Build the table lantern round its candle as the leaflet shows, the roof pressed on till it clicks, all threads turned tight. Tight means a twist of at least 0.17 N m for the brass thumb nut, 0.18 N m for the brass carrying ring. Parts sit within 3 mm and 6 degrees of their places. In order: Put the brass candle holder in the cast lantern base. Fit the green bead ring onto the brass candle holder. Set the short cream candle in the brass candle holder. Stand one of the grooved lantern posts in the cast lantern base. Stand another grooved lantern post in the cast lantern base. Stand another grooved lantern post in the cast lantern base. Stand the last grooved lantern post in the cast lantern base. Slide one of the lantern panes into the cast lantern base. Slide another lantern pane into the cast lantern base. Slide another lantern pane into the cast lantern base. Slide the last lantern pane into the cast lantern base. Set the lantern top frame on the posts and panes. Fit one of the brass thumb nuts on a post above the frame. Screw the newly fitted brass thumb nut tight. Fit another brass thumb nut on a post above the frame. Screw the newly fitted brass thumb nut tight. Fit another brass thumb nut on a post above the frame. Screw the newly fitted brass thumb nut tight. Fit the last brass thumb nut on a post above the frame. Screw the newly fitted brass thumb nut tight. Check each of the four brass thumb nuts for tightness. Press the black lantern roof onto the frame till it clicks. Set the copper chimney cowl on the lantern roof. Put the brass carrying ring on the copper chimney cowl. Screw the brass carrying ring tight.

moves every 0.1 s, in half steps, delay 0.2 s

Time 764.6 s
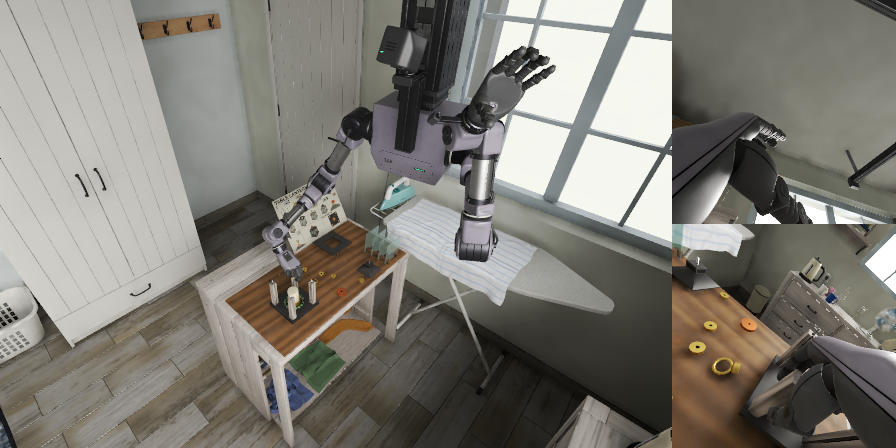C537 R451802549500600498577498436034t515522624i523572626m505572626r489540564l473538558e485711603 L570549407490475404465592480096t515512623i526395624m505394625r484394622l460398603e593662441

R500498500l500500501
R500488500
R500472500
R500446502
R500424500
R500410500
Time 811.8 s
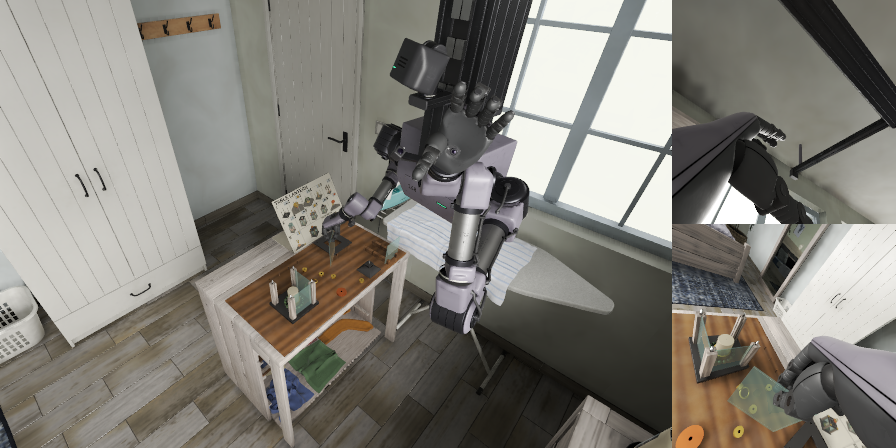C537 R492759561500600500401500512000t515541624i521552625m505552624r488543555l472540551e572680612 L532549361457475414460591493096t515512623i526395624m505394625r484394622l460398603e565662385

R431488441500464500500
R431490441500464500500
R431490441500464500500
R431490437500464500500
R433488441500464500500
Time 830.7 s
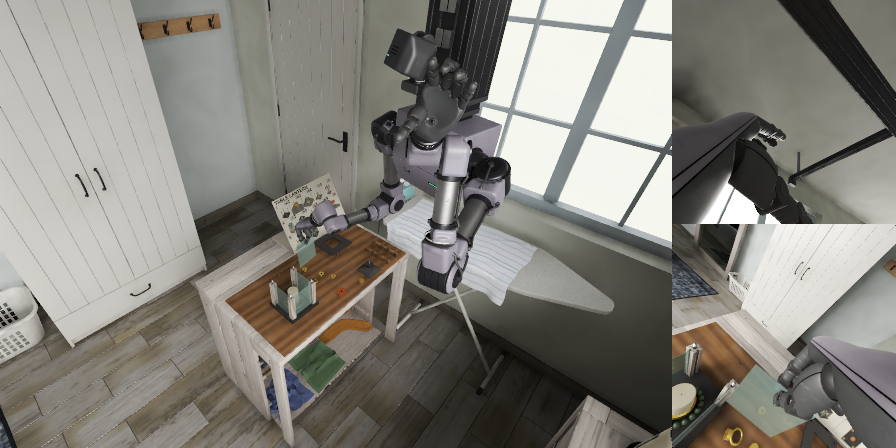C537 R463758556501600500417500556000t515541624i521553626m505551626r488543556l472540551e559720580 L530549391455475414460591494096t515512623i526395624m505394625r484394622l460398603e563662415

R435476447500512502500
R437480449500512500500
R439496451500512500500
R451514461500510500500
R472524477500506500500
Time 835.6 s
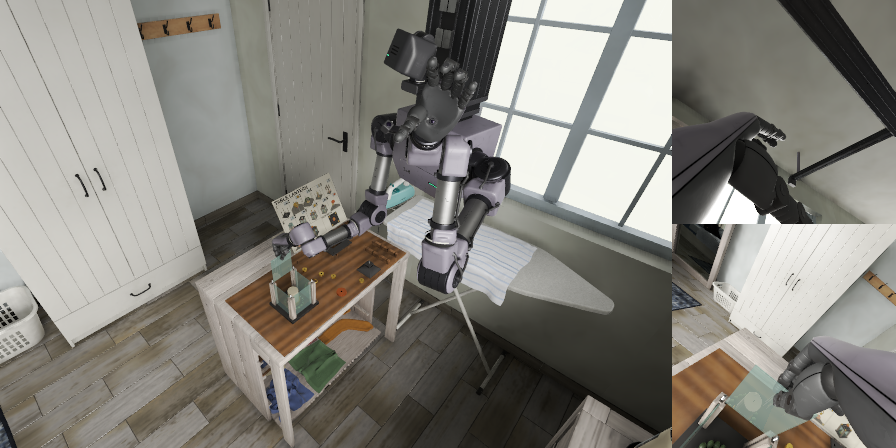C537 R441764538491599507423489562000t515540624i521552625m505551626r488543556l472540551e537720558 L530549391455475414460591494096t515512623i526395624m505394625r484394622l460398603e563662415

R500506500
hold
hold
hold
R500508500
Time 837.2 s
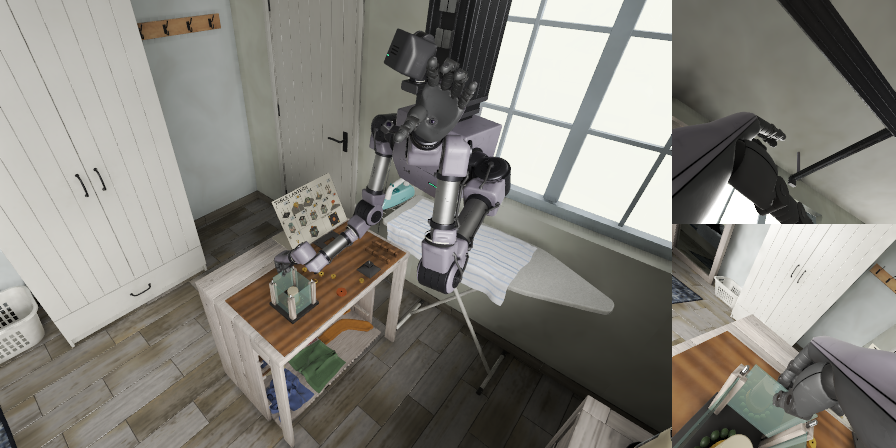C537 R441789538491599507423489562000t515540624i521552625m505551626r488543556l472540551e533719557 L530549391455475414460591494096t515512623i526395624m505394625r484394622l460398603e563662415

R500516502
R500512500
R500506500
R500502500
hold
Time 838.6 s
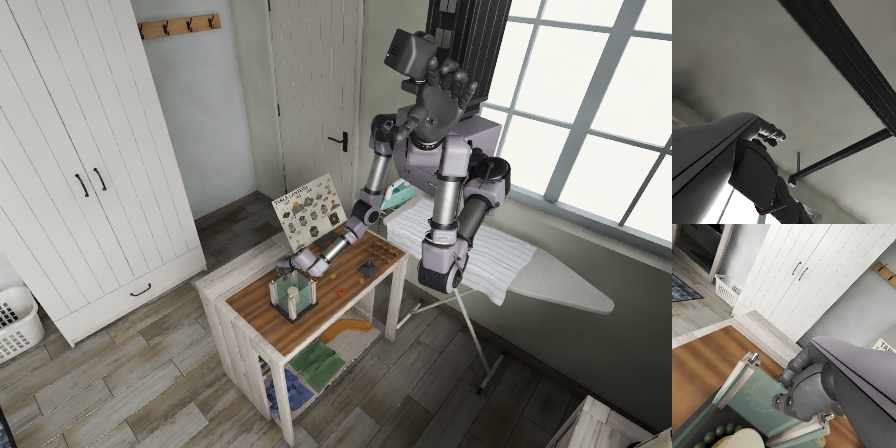C537 R441795538491599507423489562001t515538625i521554626m505553626r488543556l472540551e530718556 L530549391455475414460592494096t515512623i526395624m505394625r484394622l460398603e563662415

Rt500488500i501511499m500512499r500499505
Rt500489500i501511500m500512500r500499505l500499504
Rt500490500i501511500m500511500r500499505l500499504
Rt500490500i501511500m500511500r500499505l500499504
Rt500489500i501511500m500511500r500499504l500499503
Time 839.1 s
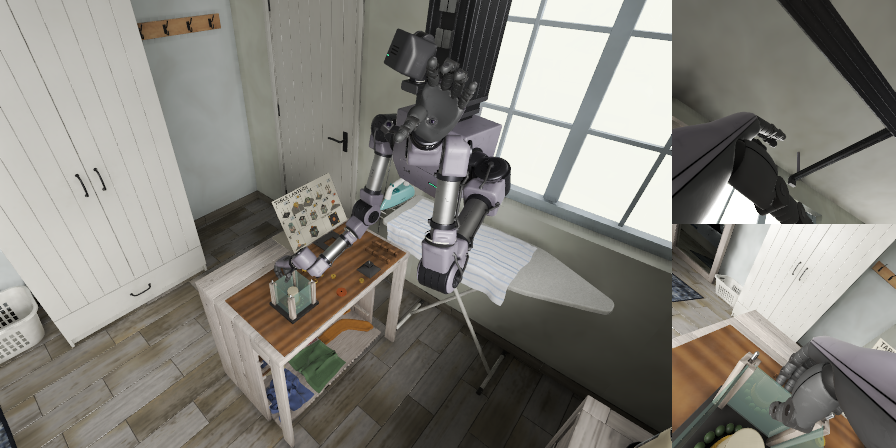C537 R441795539491599507423489562024t515526624i522565625m505565625r488542560l473539555e530718556 L530549391455475414460592494096t515512623i526395624m505394625r484394622l460398603e563662415

Rt500490500i501509500m500509500
Rt500495500
hold
hold
hold
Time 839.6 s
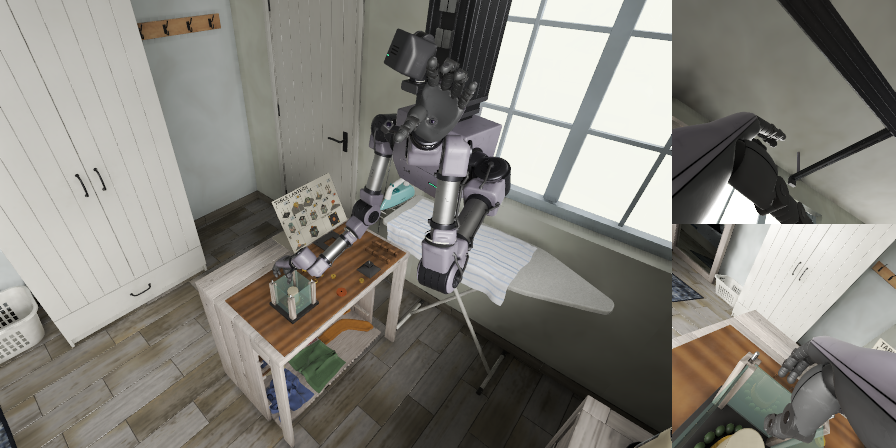C537 R441795538491599507423489562053t515512624i524580625m505581625r489540566l473538559e530718556 L530549391455475414460591494096t515512623i526395624m505394625r484394622l460398603e563662415

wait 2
R500494500
R500482500
R500462500
R502440500
R514430518
R535438545500502498500
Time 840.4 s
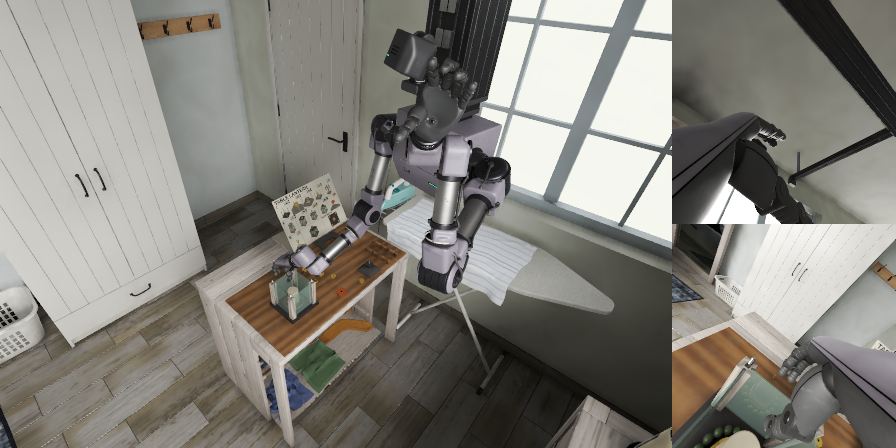C537 R441791538491599506423489562054t515512624i524581625m505581625r489540566l473538559e532719557 L530549391455475414460592494096t515512623i526395624m505394625r484394622l460398603e563662415

R553466571
R566502589500502498500
R574528597498504496500
R574536597
R572538595498502498500
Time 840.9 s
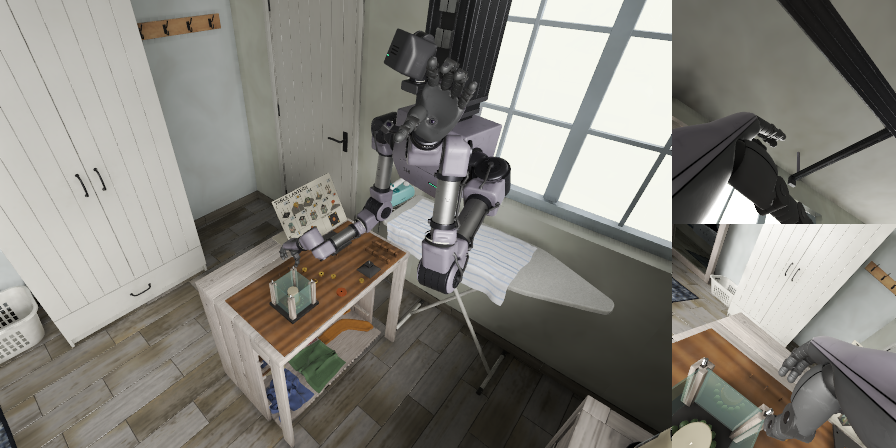C537 R451780552492599506423490563054t515512624i524581625m505581625r489540566l473538559e546721570 L530549391455475414460592494096t515512623i526395624m505394625r484394622l460398603e563662415

R574538595498502496500
R572538595498504496500
R574538597
R572536595498502498500
R572536595498502496500
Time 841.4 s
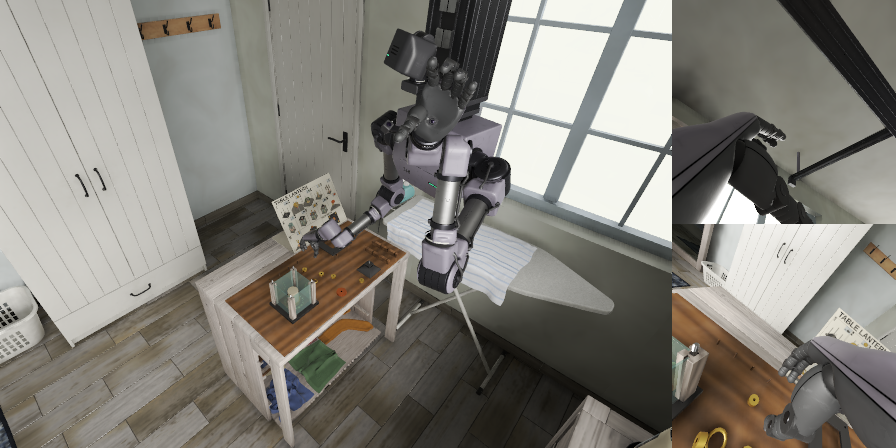C537 R470790577495600504425494566054t515512624i524581625m505581625r489540566l473538559e562717593 L530549391455475414460592494096t515512623i526395624m505394625r484394622l460398603e563662415

R572536595498504496500
R574538597498504496500
R572538593
R572538595498502498500
R568542587498502498500
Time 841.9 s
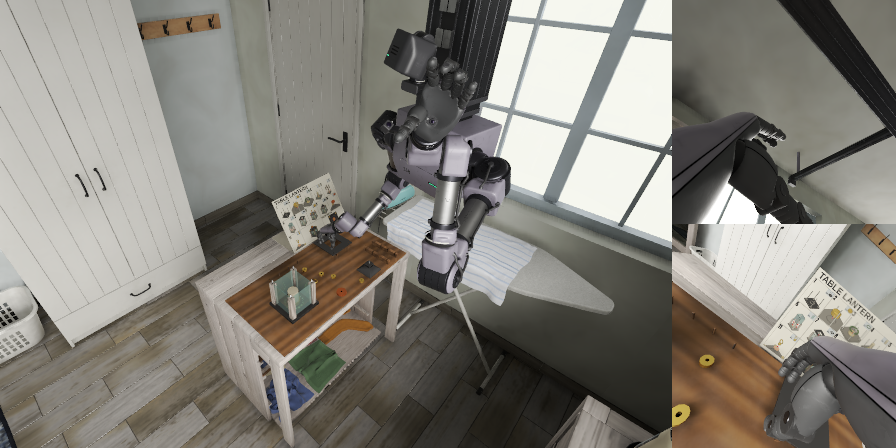C537 R490800602498600502426497568054t515512624i524581625m505581625r489540566l473538559e571707613 L530549391455475414460592494096t515512623i526395624m505394625r484394622l460398603e563662415

R551550567498502498500
R533552541
R514542518
R504526506
R500510500
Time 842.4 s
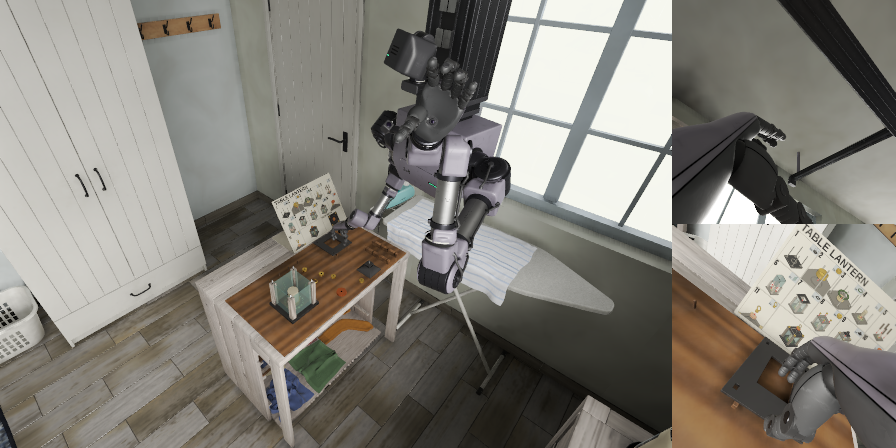C537 R504812622499600500427499569054t515512624i524581625m505581625r489540566l473538559e573702620 L530549391455475414460592494096t515512623i526395624m505394625r484394622l460398603e563662415

hold
hold
hold
R500506500500502498500
R498516500
R498526498
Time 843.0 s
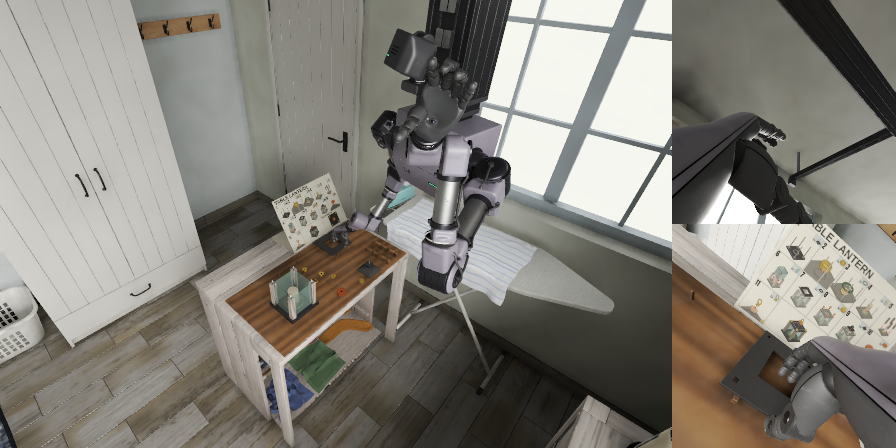C537 R505815622499600500427499569054t515512624i524581625m505581625r489540566l473538559e572704618 L530549391455475414460591494096t515512623i526395624m505394625r484394622l460398603e563662415

R498530498
R500526500
R500518500
hold
hold
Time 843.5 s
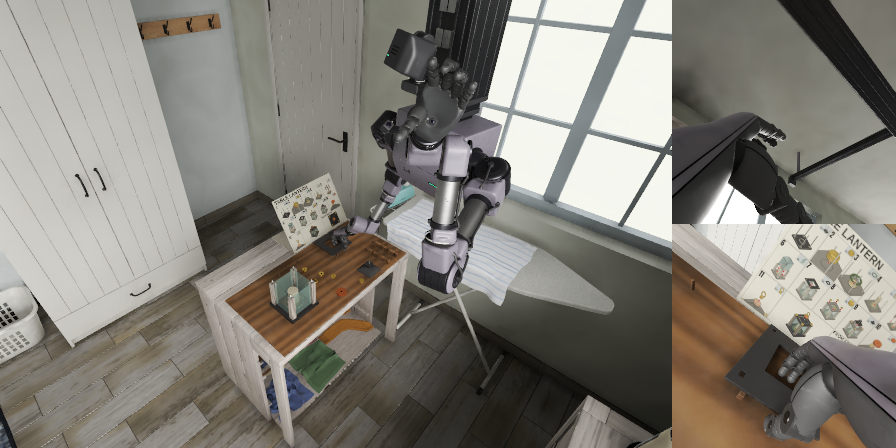C537 R505821622500600500428500569054t515512624i524581625m505581625r489540566l473538559e568707614 L530549391455475414460591494096t515512623i526395624m505394625r484394622l460398603e563662415

hold
hold
Rt500504500i500496500m500497500
Rt500506500i500495500m500495500
Rm500495500
Rt500504500i500495500m500495500
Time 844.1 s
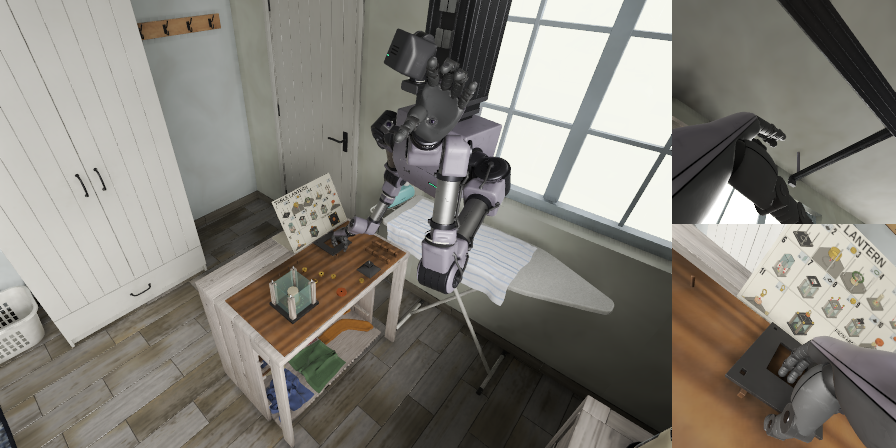C537 R505822622500600500428500569050t515514624i523579625m505580625r489540566l473538559e568708613 L530549391455475414460591494096t515512623i526395624m505394625r484394622l460398603e563662415

Rt500504500i500496500m500495500
Ri500496500m500495500
Rt500503500i500496500m500495500
Rt500504500i500496500m500499500
Rt500501500i500501500
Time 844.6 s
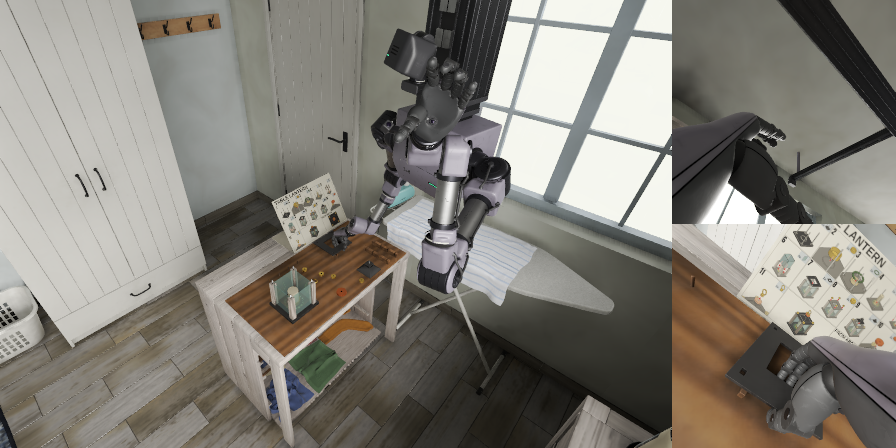C537 R505822622500600500428500569037t515520624i523572625m505572626r489540566l473538559e568708613 L530549391455475414460591494096t515512623i526395624m505394625r484394622l460398603e563662415

Rt501513498i500495499m500494498r500500499l500500499
Rt502526493i499488497m500487495r500500497l500500498
Rt503535488i499483495m500482493
R498494500t503533488r500500497l500500498
R498484502t504534488i499482496m500481494r500500497l500500498
R500466502l500500498
R500444500i499482495m500481493r500500497l500500498
R498426502
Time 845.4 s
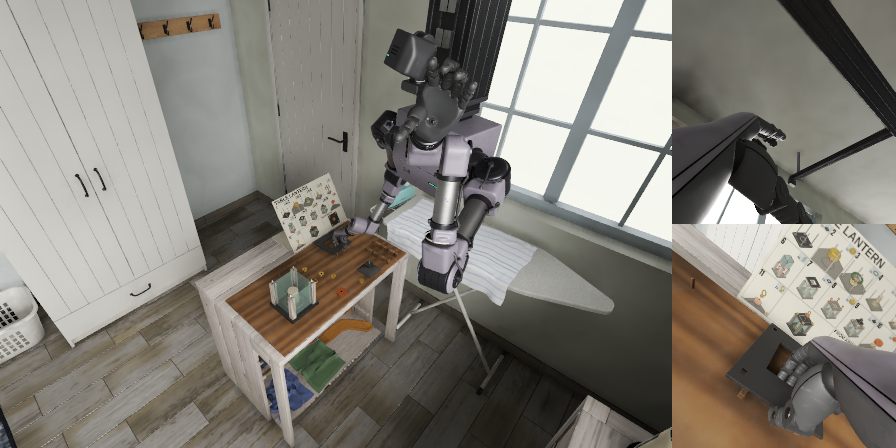C537 R505821622500600500428500569033t515523624i523571625m505571625r489540562l473538556e568707614 L530549391455475414460592494096t515512623i526395624m505394625r484394622l460398603e563662415

R498418502500498500500r500501497l500501498
R498412500
R500414500
R498416500r500501498l500501498
R498416502
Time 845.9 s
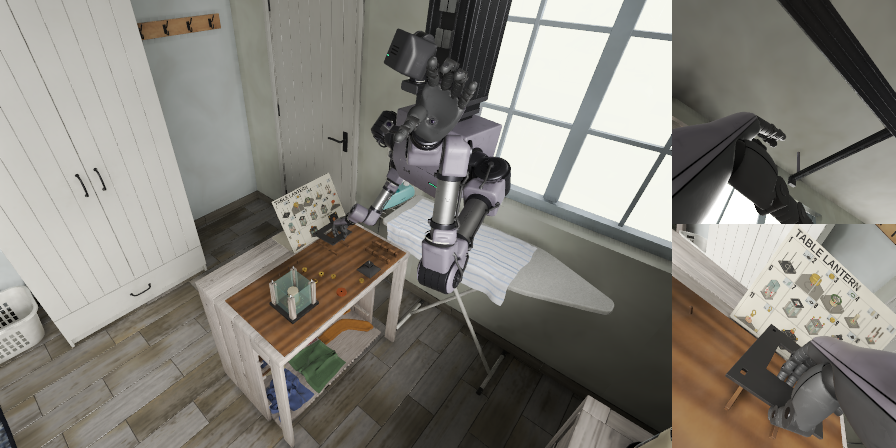C537 R505802622501600500427501569033t515523624i523571625m505571626r488541558l473539553e576696626 L530549391455475414460592494096t515512623i526395624m505394625r484394622l460398603e563662415

R498418500
R498422500
R498438500
R500454500
R500474500
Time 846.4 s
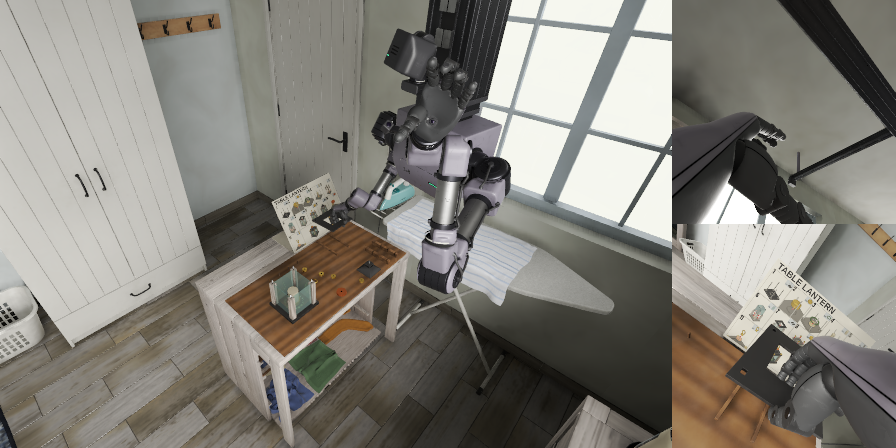C537 R505781622501600500427501569033t515523624i523571625m505571626r488542556l472539551e576681639 L530549391455475414460592494096t515512623i526395624m505394625r484394622l460398603e563662415

hold
hold
hold
hold
B502500504
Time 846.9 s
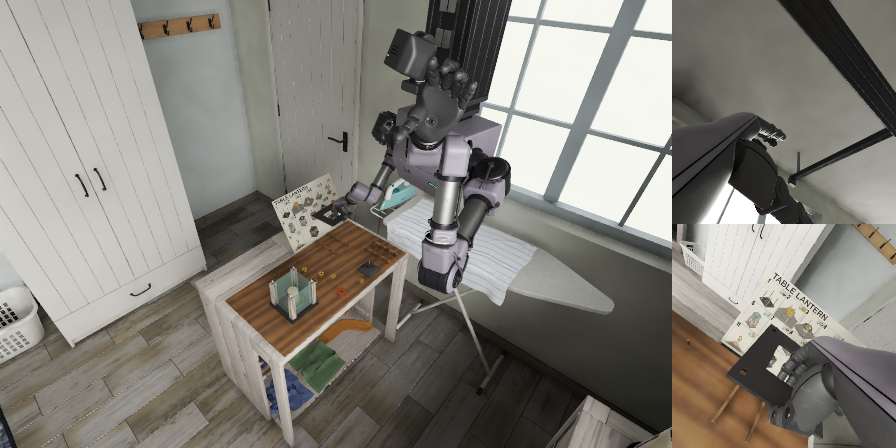C537 R505774622501600500427501569033t515523624i523571625m505571626r488542556l472539551e574675644 L530549391455475414460592494096t515512623i526395624m505394625r484394622l460398603e563662415

B506500516
B512501532
B519501549
B524502561
B526502568
B526502568
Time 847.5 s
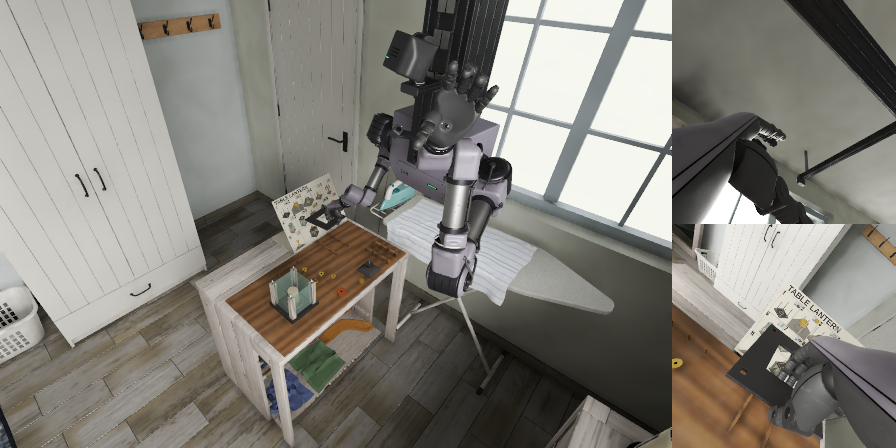C537 R494774613501600500422501562033t515523624i523571625m505571626r488542556l472539551e561675639 L539549384463475411461592491096t515512623i526395624m505394625r484394622l460398603e570662410

B526502566
B523501557
B517501545
B511501530
B505500513
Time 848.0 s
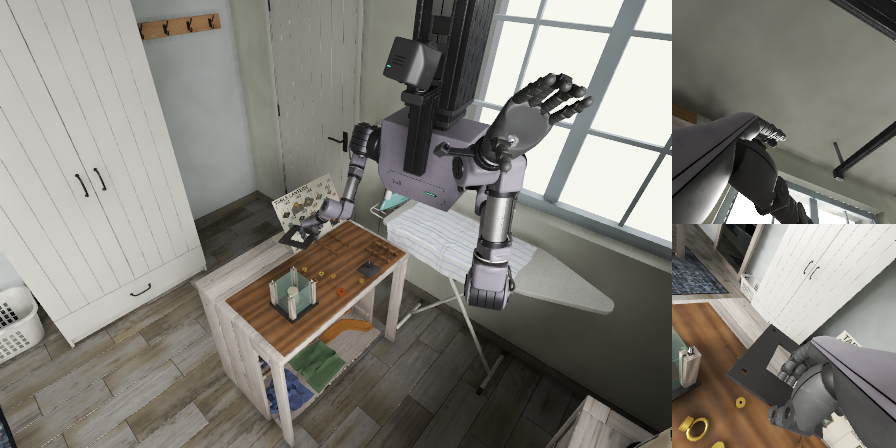C537 R467774578501600500409501542033t515523624i523571625m505571626r488542556l472539551e527675621 L565549367485475405464591481096t515512623i526395624m505394625r484394622l460398603e590662400

hold
hold
hold
hold
hold
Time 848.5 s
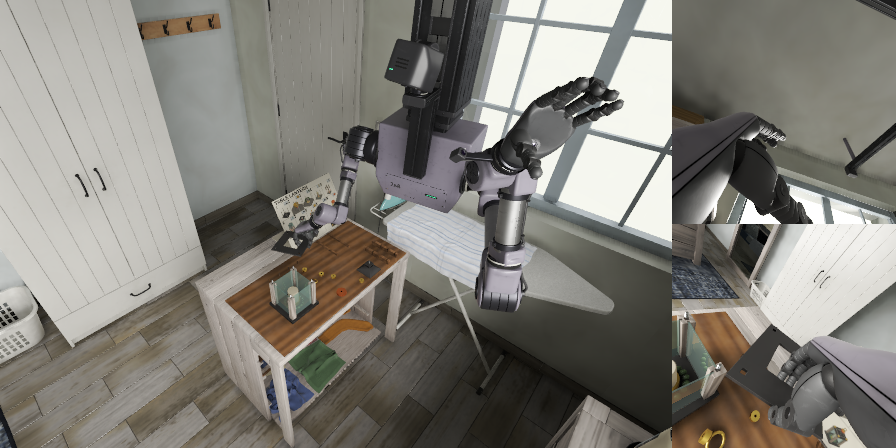C537 R463774571501600500407501537033t515523624i523571625m505571626r488542556l472539551e519675616 L572549365490475404465592480096t515512623i526395624m505394625r484394622l460398603e594662399

R500498492500490502500
R500498480500478502500
R497498460500458500500t505533488m500481492r500501500l500501499
R497498442500440500500
R495496430500428502500
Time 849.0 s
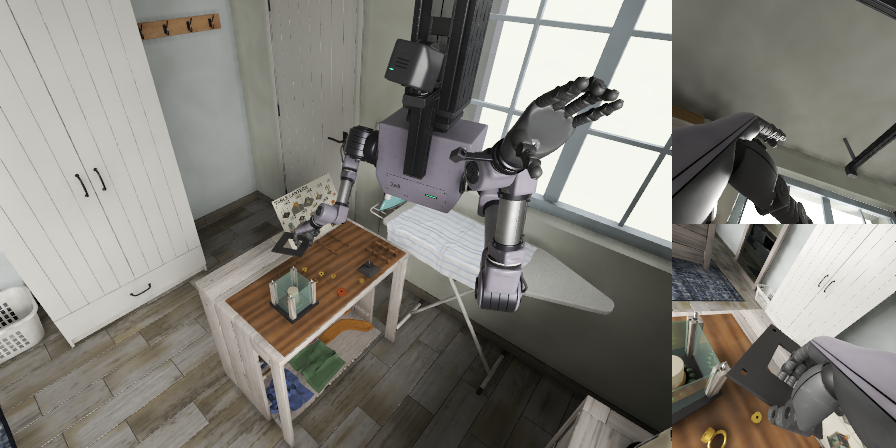C537 R463774569500600500405500530033t515523624i523571625m505571626r488542556l472539551e520675616 L572549365490475404465592480096t515512623i526395624m505394625r484394622l460398603e594662399

R497496424500420502500
R497496422500418502500
R497498424498420500500
R497510432498428500500
R497524440498438500500
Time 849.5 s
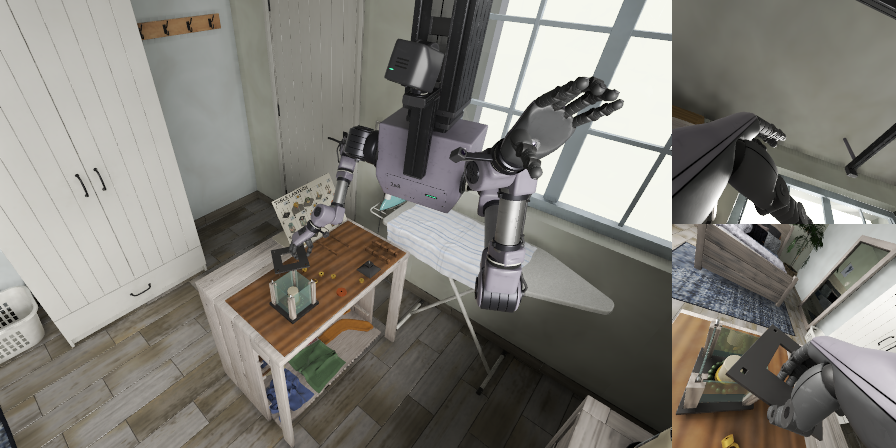C537 R462774551500600501406500466033t516523624i523571625m505571626r488543556l472540551e515675615 L572549365490475404465591480096t515512623i526395624m505394625r484394622l460398603e594662399

R499532458498458500500
R500528480498480500500
R498518494
R500508498
hold
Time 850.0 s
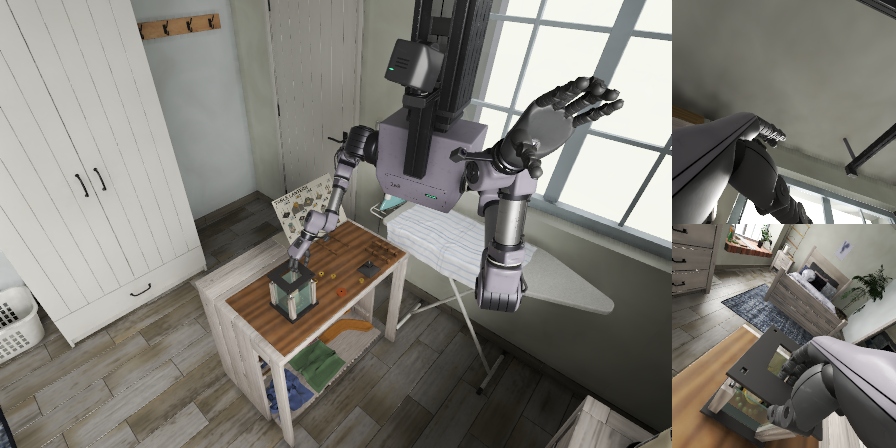C537 R461780538500600500431500427033t516523624i523571625m505571626r488543556l472540550e514683610 L572549365490475404465591480096t515512623i526395624m505394625r484394622l460398603e594662399

hold
hold
R500504498496500504500
R500512500494498506500
R500516500494498504500
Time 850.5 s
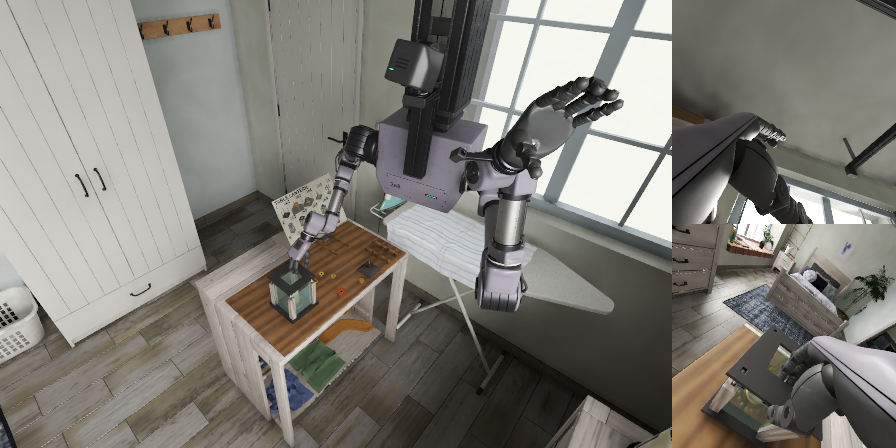C537 R461781538500600500431500427033t516523624i523571625m505571626r488543556l472540550e514685610 L572549365490475404465592480096t515512623i526395624m505394625r484394622l460398603e594662399

R500516498494498504500
R502516498
R502514498
R500510496
R498506496
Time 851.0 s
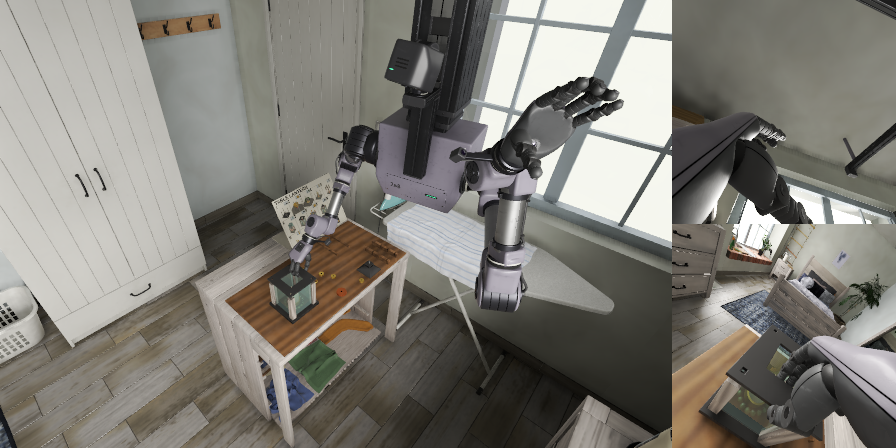C537 R462786538496600496432495426033t516523624i523571625m505571626r488543556l472540550e515687608 L572549365490475404465592480096t515512623i526395624m505394625r484394622l460398603e594662399

R498504498
Re508506496
Re508504498
Rt502533488e508504498
Re508504498
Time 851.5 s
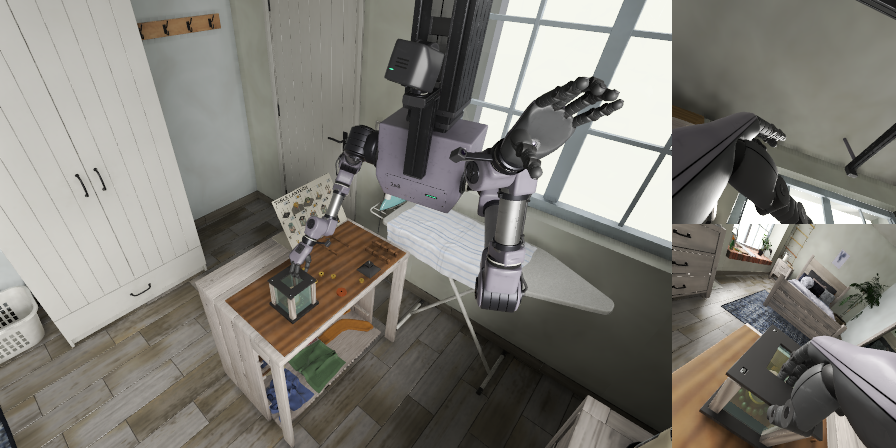C537 R462787538497600496432495426033t516523624i523571625m505571626r488543556l472540550e515688607 L572549365490475404465592480096t515512623i526395624m505394625r484394622l460398603e594662399

Re510504498
Re510504498
Re510504498
Re510506496
R500496496e510506498
Re512506496
hold
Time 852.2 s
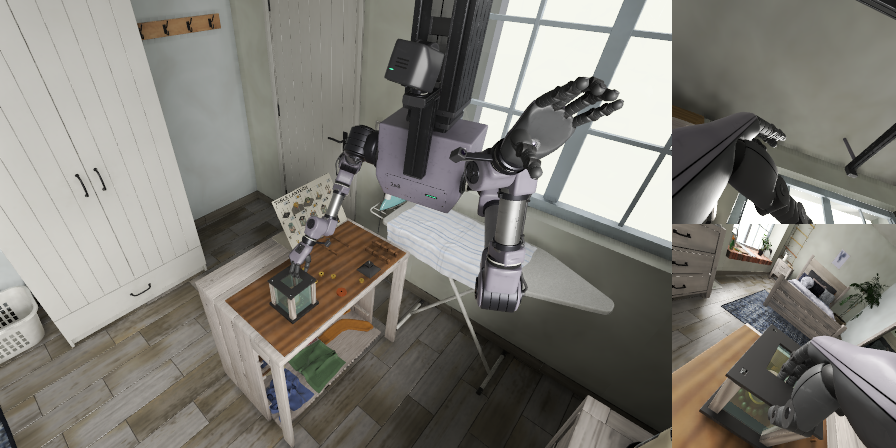C537 R462787538497600496432495426033t515523624i523571625m505571626r488543556l472540550e515688607 L572549365490475404465592480096t515512623i526395624m505394625r484394622l460398603e594662399

hold
hold
R500502496
R500506496498502500500
R500506496
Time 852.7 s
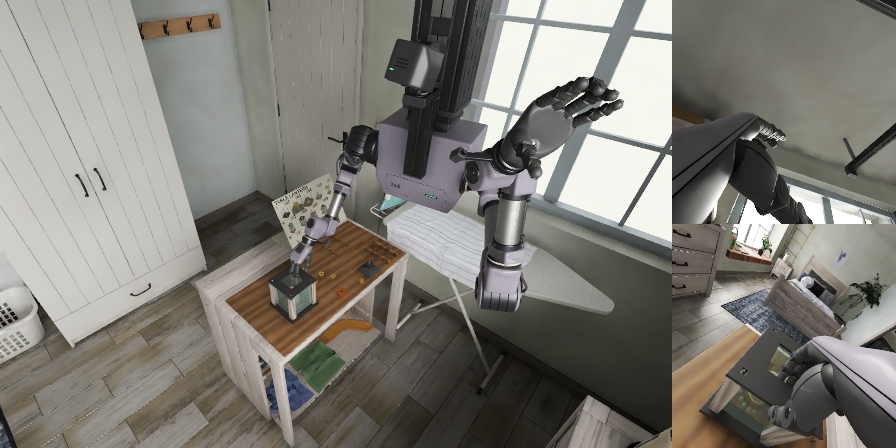C537 R462787538497600496432495426033t515523624i523571625m505571626r488543556l472540550e516688607 L572549365490475404465592480096t515512623i526395624m505394625r484394622l460398603e594662399

R498504498500500502500
R498500498
R498500496
R500500494498500500500
hold
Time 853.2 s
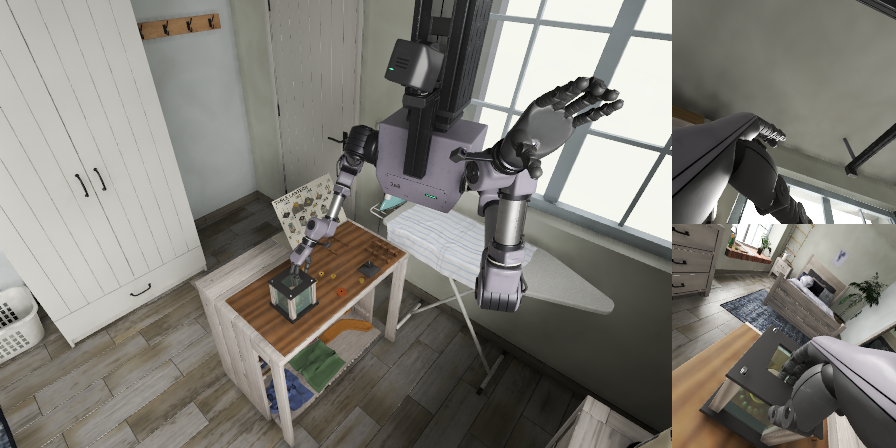C537 R462789538496600497432495427033t515523624i523571625m505571626r488543556l472540550e516689606 L572549365490475404465592480096t515512623i526395624m505394625r484394622l460398603e594662399

R500498496
hold
R498500498
R498502498t505533488
R500502496
